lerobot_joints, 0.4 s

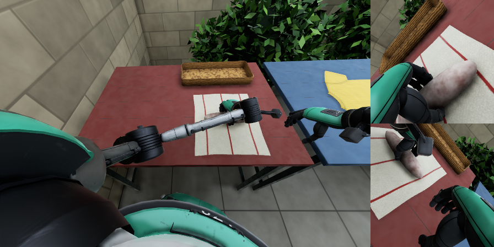R joints 37 66 -38 110 76 -56 -11, 490 -244 97, 1 0 -100, 74 67 1, 58, tips 15 10 124, 21 83 125, 4 83 125, -12 84 122, -27 86 110. L joints 44 4 -57 84 -8 -93 66, 536 -10 24, 4 12 -99, -96 -28 -8, 47, tips 16 -16 124, 21 -77 125, 4 -78 125, -12 -77 122, -28 -74 109. Torso joints 268. Base. Camera 114 28 512, 53 24 -81, 36 -93 -4
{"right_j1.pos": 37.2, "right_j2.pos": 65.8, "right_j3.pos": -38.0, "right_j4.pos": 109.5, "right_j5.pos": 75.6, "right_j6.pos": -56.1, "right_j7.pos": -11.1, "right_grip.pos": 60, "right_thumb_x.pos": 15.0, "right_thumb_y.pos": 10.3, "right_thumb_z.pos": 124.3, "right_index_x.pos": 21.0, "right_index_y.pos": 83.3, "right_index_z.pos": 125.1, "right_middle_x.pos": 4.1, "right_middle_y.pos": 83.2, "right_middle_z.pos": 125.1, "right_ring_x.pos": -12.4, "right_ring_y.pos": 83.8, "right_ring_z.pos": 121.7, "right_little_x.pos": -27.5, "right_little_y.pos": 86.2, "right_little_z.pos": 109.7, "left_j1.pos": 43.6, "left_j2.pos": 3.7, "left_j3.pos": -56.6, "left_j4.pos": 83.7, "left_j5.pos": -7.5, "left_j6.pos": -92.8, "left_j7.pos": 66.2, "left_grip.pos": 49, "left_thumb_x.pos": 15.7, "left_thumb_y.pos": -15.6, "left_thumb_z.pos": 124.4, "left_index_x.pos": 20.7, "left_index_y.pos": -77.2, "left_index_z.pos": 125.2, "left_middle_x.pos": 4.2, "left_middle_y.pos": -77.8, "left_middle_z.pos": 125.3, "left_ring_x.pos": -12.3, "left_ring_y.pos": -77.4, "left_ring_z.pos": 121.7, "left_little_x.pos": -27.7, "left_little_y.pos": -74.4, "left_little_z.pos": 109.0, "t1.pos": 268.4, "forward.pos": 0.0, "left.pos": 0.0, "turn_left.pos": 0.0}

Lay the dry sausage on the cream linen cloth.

{"right_j1.pos": 37.1, "right_j2.pos": 65.8, "right_j3.pos": -38.0, "right_j4.pos": 109.6, "right_j5.pos": 75.6, "right_j6.pos": -56.1, "right_j7.pos": -11.1, "right_grip.pos": 61, "right_thumb_x.pos": 15.2, "right_thumb_y.pos": 9.5, "right_thumb_z.pos": 124.4, "right_index_x.pos": 21.0, "right_index_y.pos": 83.4, "right_index_z.pos": 125.1, "right_middle_x.pos": 4.1, "right_middle_y.pos": 83.0, "right_middle_z.pos": 125.1, "right_ring_x.pos": -12.4, "right_ring_y.pos": 83.6, "right_ring_z.pos": 121.7, "right_little_x.pos": -27.5, "right_little_y.pos": 86.2, "right_little_z.pos": 109.7, "left_j1.pos": 44.2, "left_j2.pos": 3.8, "left_j3.pos": -56.0, "left_j4.pos": 85.3, "left_j5.pos": -7.2, "left_j6.pos": -94.5, "left_j7.pos": 65.3, "left_grip.pos": 53, "left_thumb_x.pos": 15.6, "left_thumb_y.pos": -12.7, "left_thumb_z.pos": 124.8, "left_index_x.pos": 20.7, "left_index_y.pos": -79.6, "left_index_z.pos": 125.4, "left_middle_x.pos": 4.1, "left_middle_y.pos": -80.3, "left_middle_z.pos": 125.6, "left_ring_x.pos": -12.4, "left_ring_y.pos": -80.6, "left_ring_z.pos": 121.8, "left_little_x.pos": -27.8, "left_little_y.pos": -77.4, "left_little_z.pos": 109.0, "t1.pos": 268.5, "forward.pos": 0.0, "left.pos": 0.0, "turn_left.pos": 0.0}
